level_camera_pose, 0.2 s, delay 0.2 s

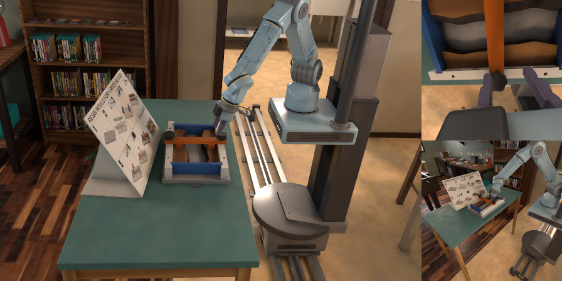R 60 647 1208, -29 95 -7, -20 1 98, 50. Base. Camera 1555, 2 49 87, 100 -5 0
R515662552471595493480501598050 B500500500

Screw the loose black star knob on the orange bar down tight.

R517664558471595494480500598050
